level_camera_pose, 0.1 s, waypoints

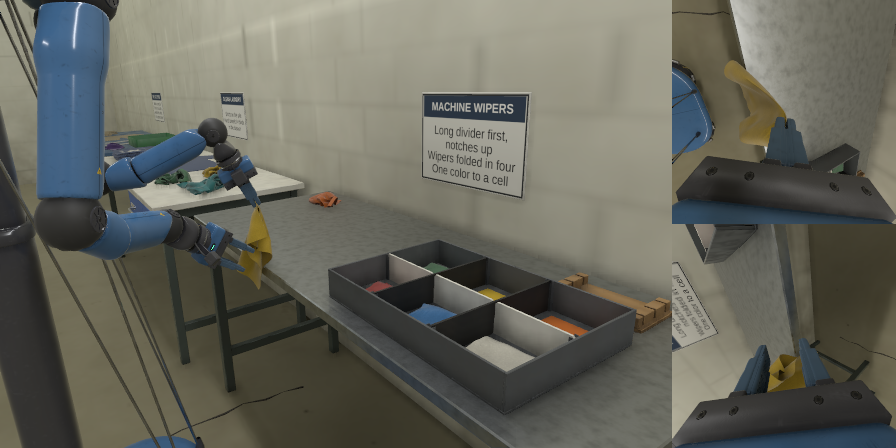R -252 423 1148, 62 57 54, -49 82 -30, 42. L -244 323 1335, 37 90 24, 89 -42 19, 2. Base. Camera 512, -1 29 96, 100 5 0
R437606537562557554451582470042 L439581584537590524589458519002 B500500500

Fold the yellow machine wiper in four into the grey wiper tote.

R437606537561557555450582471042 L445584588533591525589461525000 B501499500
